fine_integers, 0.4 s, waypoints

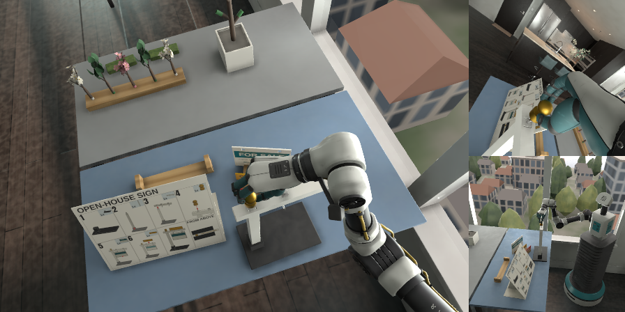R 612 -285 1229, 36 24 -90, 76 49 43, 23, tips 15 27 124, 23 65 125, 6 65 125, -10 42 56, -22 42 51. Base. Camera 470 -88 1891, 30 -36 -88, -87 -48 -9
61154,-28545,122898,13784,25252,5798,2311,1519,2669,12378,2332,6453,12484,626,6506,12464,-1037,4199,5617,-2188,4210,5086,0,0,0

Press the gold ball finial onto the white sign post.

61133,-28508,122685,13793,25250,5830,828,1721,4466,11870,2189,5487,12197,605,5669,12165,-1058,4219,5609,-2117,4130,5128,6,-10,-2
